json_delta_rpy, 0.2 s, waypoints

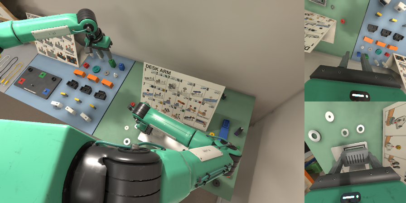R 353 -169 58, 0 0 -100, 94 -34 0, 77. L 622 48 321, 0 0 -100, 19 98 0, 37. Base. Camera 89 -326 968, 41 15 -90, 11 -99 -11

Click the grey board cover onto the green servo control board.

{"right": {"position": {"x": 0.3, "y": 1.5, "z": -5.7}, "grip": 0.61}, "left": {"position": {"x": 0.1, "y": 0.4, "z": 0.0}}, "base": {"forward": -0.1, "left": 0.0, "turn_left": 0.1}}
